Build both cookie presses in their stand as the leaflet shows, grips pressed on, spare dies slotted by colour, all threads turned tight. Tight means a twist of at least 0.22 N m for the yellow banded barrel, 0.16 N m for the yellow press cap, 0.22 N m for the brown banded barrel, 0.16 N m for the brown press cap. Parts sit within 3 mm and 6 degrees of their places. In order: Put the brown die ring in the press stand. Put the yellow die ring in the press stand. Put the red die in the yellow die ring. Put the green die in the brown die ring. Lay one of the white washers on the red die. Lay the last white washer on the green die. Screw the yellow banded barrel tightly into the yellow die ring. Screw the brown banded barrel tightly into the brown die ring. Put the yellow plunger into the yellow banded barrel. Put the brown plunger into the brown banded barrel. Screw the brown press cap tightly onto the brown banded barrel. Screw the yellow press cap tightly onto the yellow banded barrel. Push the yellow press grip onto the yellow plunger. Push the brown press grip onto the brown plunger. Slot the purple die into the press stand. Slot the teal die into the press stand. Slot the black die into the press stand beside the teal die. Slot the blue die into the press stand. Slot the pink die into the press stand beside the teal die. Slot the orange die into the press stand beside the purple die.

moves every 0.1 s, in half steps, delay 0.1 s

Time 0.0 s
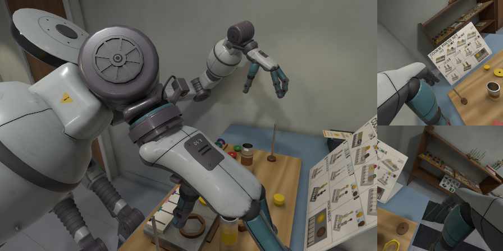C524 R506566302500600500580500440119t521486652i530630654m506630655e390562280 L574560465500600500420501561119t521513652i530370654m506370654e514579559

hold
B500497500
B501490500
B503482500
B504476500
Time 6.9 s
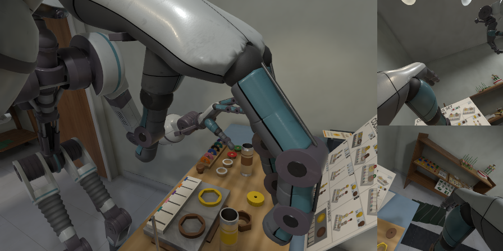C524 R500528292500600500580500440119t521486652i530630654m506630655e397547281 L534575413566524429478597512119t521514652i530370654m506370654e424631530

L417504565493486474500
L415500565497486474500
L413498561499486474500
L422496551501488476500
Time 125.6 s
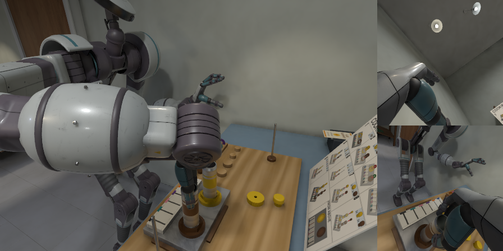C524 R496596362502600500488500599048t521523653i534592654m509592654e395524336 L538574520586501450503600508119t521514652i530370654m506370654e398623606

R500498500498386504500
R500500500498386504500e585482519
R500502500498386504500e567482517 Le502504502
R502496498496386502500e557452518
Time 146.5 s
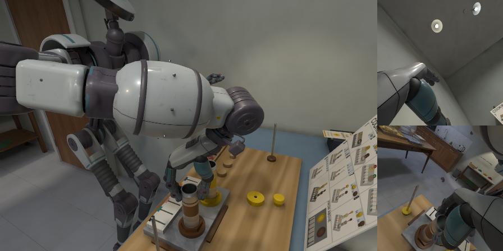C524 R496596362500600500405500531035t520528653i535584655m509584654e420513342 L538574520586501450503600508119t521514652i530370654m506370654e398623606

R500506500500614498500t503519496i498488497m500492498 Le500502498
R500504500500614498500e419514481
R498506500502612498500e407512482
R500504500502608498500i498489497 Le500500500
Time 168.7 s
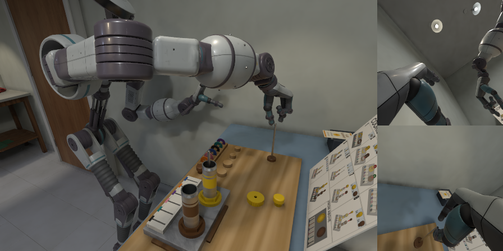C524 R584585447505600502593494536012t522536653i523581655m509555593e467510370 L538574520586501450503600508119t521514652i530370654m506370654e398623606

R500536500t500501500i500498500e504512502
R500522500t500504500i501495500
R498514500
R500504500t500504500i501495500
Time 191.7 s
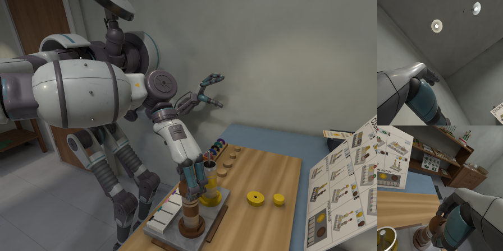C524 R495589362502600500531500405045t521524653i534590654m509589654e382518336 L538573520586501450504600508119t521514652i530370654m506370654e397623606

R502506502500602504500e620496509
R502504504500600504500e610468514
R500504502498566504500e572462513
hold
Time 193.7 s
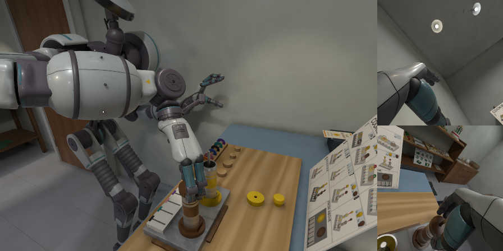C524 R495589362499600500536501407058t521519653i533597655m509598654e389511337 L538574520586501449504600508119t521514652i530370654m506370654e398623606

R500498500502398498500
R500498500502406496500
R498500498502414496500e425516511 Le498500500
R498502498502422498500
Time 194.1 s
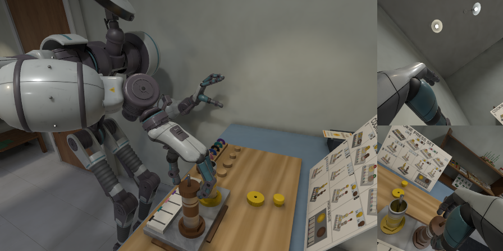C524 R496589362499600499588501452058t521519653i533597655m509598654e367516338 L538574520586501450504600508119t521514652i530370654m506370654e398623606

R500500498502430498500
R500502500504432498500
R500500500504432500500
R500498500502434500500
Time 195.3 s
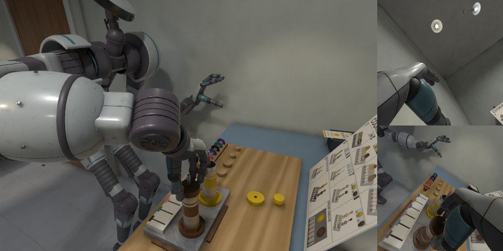C524 R495589362501600500545500589058t521519653i533597655m509598654e375521337 L538574520586501450503600508119t521514652i530370654m506370654e398623606

R502498502500388502500
R502498502500386504500e622488509
R500502502500386504500e614482513
R502498500498388504500e601476516
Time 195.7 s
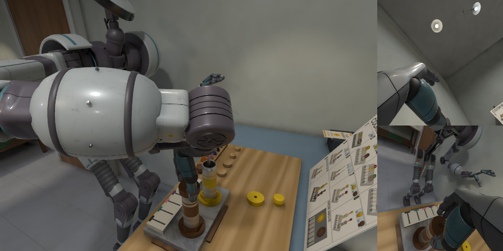C524 R496589362502600500468500595058t521519653i533597655m509598654e397520337 L538574520586501450503600508119t521514652i530370654m506370654e398623606

R498502500498388504500e589482518 Le500502498
R500494500498386504500e575476519
R502496500498386502500e563450521
R500502500498388504500e549446520
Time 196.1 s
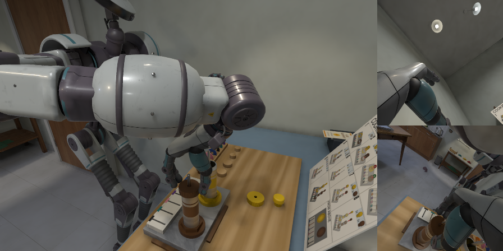C524 R495589362501600501410501544058t521519653i533597655m509598654e414516340 L538574520586501450503600508119t521514652i530370654m506370654e398623606

R500496500496412504500
R500496500496452502500
hold
hold
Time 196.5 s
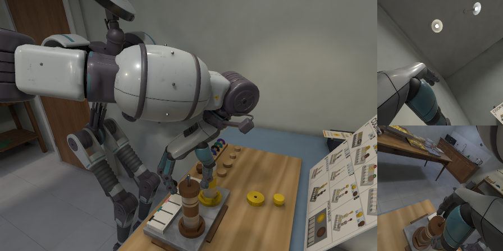C524 R495589362500600500400500495058t521519653i533597655m509598654e420509342 L538574520586501450503600508119t521514652i530370654m506370654e398623606

hold
R500498502500502500500t500504500i500497500m500497500
R500498502t500506500i500495500m500495500
R500500500500502500500i500495500m500495500
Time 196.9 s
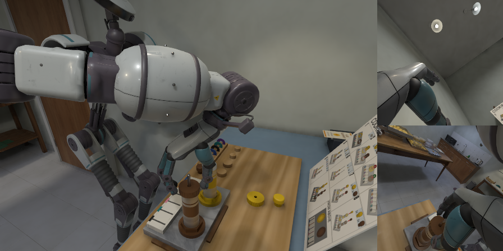C524 R495589362500600500400500495055t521521653i533596655m509596654e420509342 L538574520586501450503600508119t521514652i530370654m506370654e398623606

Rt500505500i500495500m500495500
Rt500499500i500495500m500495500
Ri501500500m500495500
Rt500503500i500499500m500499500
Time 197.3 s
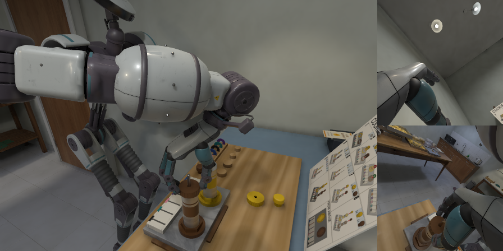C524 R495589362500600500400500496048t521522653i533591655m509590655e420509342 L538574520586501450503600508119t521514652i530370654m506370654e398623606

R500500500500504500500t501511498i500497499m500499499
R500502500500516500500t501516497i499493498m500496498
R500504500500534500500t501516497i499492499m500494498e498504498
R500502500500566500500m500492498e488506496
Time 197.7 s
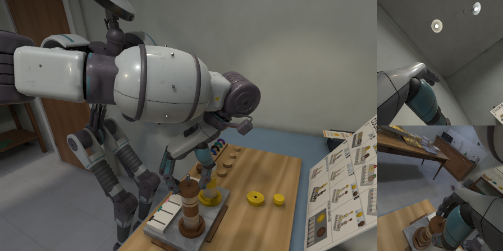C524 R496589362500600500400500503045t521525653i534590654m509590654e420509342 L538574520586501450503600508119t521514652i530370654m506370654e398623606

R498502500500594500500t502515498i499492499
R498504500500608500500e457514486
R498504498502612498500
R498502500502610498500e425510481
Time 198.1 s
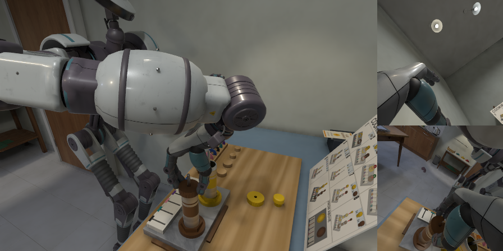C524 R496589362500600499423501563045t521525653i534589655m509589654e416511341 L538574520586501450503600508119t521514652i530370654m506370654e398623606

R498504500502608498500
R500504500502604498500e407508484
R498504500502602498500
R498504500502598498500e398508492
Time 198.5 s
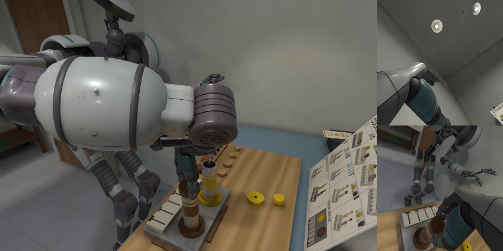C524 R496589362499600499487501599045t521524653i534589655m509589654e400513338 L538573520586501450504600508119t521514652i530370654m506370654e398623606

R498504500500592498500
R498504500500586498500e408504502
R498504500500582496500
R498504500500578496500
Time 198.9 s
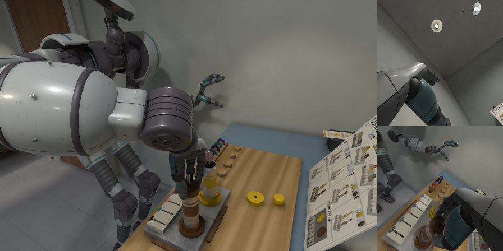C524 R496589362499600500549501587044t521525653i534589654m509589654e381514337 L538574520586501450503600508119t521514652i530370654m506370654e397622606

R498504500500574496500e432502509
R498504500500568498500
R500502500500566498500
R500504500498564498500
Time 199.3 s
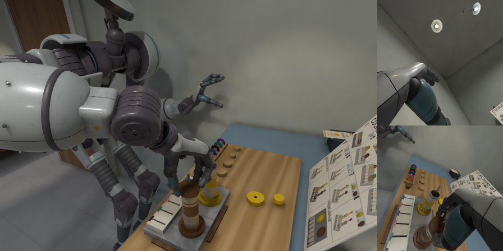C524 R496589362499600500585501553044t521525653i534589654m509589654e367514338 L538574520586501450503600508119t521514652i530370654m506370654e398623606

R498504500498562498500
R498502502498558498500e476510505
R500504502498558498500
R500502500498560498500
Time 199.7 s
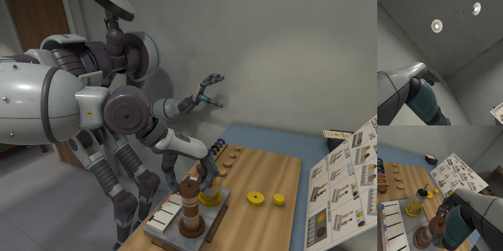C524 R496589362500600501599500512044t521525653i534589654m509589654e361515339 L538574520586501450503600508119t521514652i530370654m506370654e398623606

R500502500498560500500
R500502500498562500500
R500502500498564500500
R500502500498566500500e536488493
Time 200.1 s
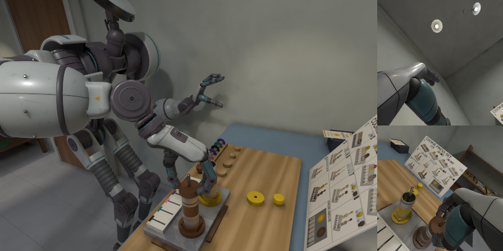C524 R496589362500600501595500469044t521525653i534589654m509589654e361516339 L538574520586501450503600508119t521514652i530370654m506370654e398624606

R500502500498568500500
R502502502496572500500
R500502500496578500500e582474493
R502500500498584500500
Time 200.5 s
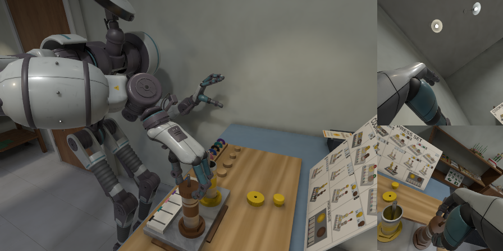C524 R496589362500600501569500428044t521525653i534589655m509589654e370513338 L538574520586501450503600508119t521514652i530370654m506370654e398623606

R502500500498588502500
R502500500498592502500e616478503
R500500502498596502500e620464511
R500500500496600502500
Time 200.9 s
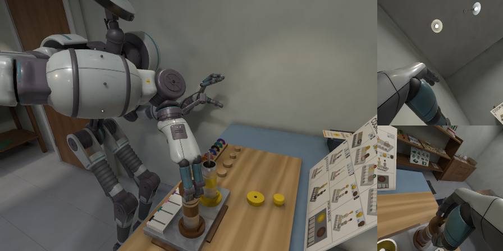C524 R496589362501600502513501401044t521525653i534589655m509589654e389509337 L538574520586501450503600508119t521514652i530370654m506370654e397623606

R500500500496598504500e607488516
R502500500498564504500
R502500500498526504500
hold
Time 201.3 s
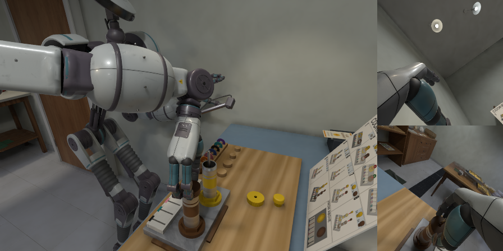C524 R496589362501600500460501408044t521525653i534589655m509589654e408506340 L538574520586501450503600508119t521514652i530370654m506370654e397623606

hold
R500500500t502514498i499494499m499494499
R500500500500498500500t501506499i500497499m500497499
Rt500499500i500500499m501500500
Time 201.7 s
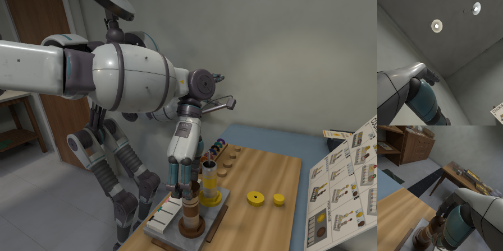C524 R496589362500600500459500409044t521525653i534590655m509590655e409506340 L538574520586501450503600508119t521514652i530370654m506370654e397623606

Ri500501500m501500500
Rm500501500
R502500500500492500500t500499500i500501501m500501500
R502500500500456500500t500498500i500502500m500502500
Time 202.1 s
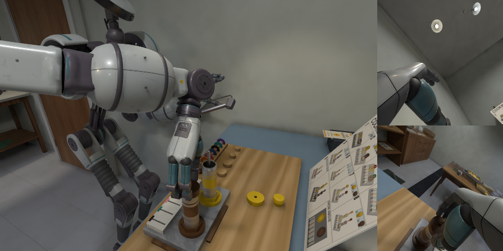C524 R495589362500600500460500408048t521523653i534591655m509591655e408506340 L538574520586501450503600508119t521514652i530370654m506370654e398623606

R500500498500416500500t500494500i500505500m500506500e422500489
R496500500500392500500i500505500m500507500
R496500500500388500500t500497500e372514489
R498500500502388498500t501500500m500501500
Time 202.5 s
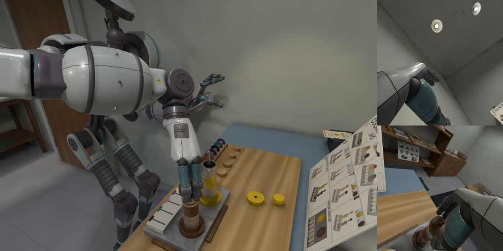C524 R496589362499600500518500402059t521518653i534596655m510597655e396506338 L538574520586501449503600508119t521514652i530370654m506370654e398623606

R500500500502390498500t500501500e364530500
R500500500502398498500
R500500500502408498500
R498502500502416498500
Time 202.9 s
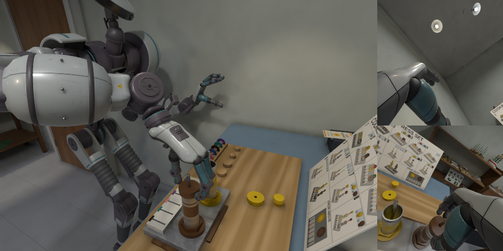C524 R496589362498600499579501439058t521518653i534597655m510598655e372511338 L538574520586501450504600508119t521514652i530370654m506370654e398622606

R498500498502424496500e444516510
R498500498504430498500
R500498500504432498500
R502500500502434500500
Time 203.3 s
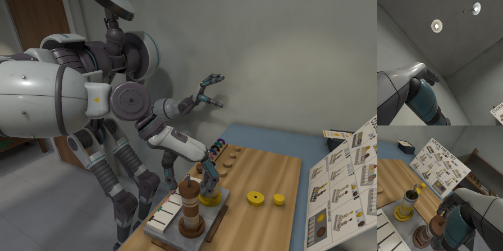C524 R495589362499600499599501488058t521518653i534597655m510597655e361514339 L538574520586501450503600508119t521514652i530370654m506370654e398623606

R502500500502436498500
R502500500502436500500e514516495
R500500500504434500500
R500500502504430500500
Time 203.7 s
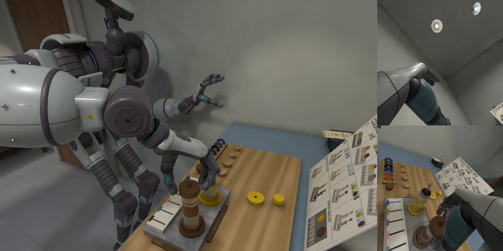C524 R496589362500600499594501533058t521518653i534597655m510597655e361516339 L538574520586501450503600508119t521514652i530370654m506370654e398623606

R502498500502426500500
R502500500502420502500
R502500500502410502500
R500500502502400502500
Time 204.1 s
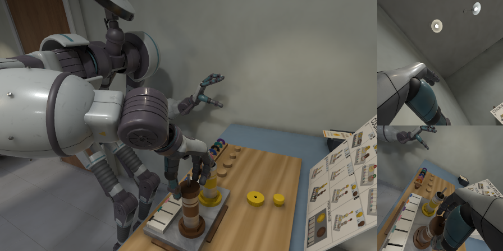C524 R496589362500600500564500577058t521518653i534597655m510597655e370518337 L538574520586501450503600508119t521514652i530370654m506370654e397623606

R500500502502394502500e608496496
R500500502500390502500 Le502500502
R502498500500388502500e618488507
R500502500498386504500e616484513
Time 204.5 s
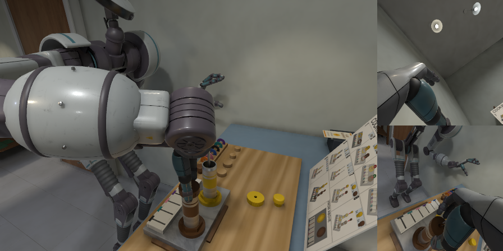C524 R495589362502600500494500600058t521518653i534597655m510597655e390518336 L538574520586501450503600508119t521514652i530370654m506370654e397622606

R502496500498386504500e609474516 Le502502500
R500502502498386504500
R500502500498388504500e577488517
R502492498498388502500e565472519
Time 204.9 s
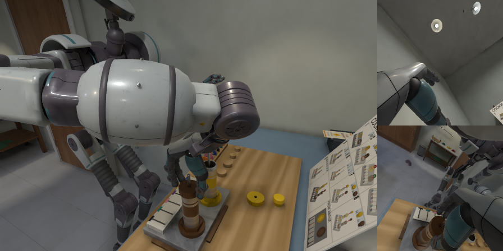C524 R495590362502600501424500565058t521518653i534597655m510597655e410516339 L538574520586501450503600508119t521514652i530370654m506370654e397623606

R500498498496388504500e553454518
R500498500496400504500e535460515
R500498500496440502500
hold
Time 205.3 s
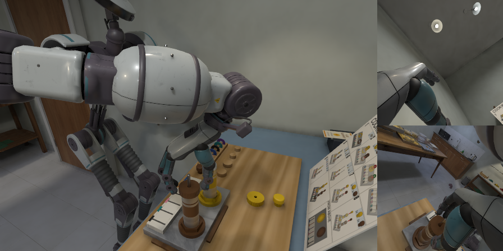C524 R496589362500600501400500499058t521518653i534597655m510597655e420509342 L538574520586501450503600508119t521514652i530370654m506370654e398623606

hold
hold
Rt500503500i499497500m500497500
Rt500505500i499494500m500495500
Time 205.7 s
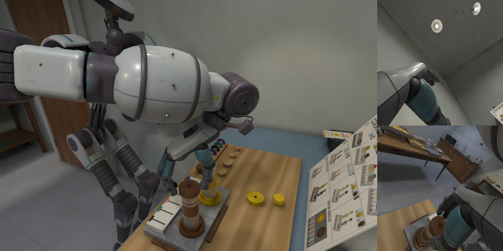C524 R495589362500600500400500495058t521518653i534597655m510597655e420509342 L538574520586501450503600508119t521514652i530370654m506370654e398623606

R500500500500502500500t500505500m500495500
R500500500t500505500i500494500m500495500
Rt500499500i500494500m500495500
Rt500499500i500499500m500495500
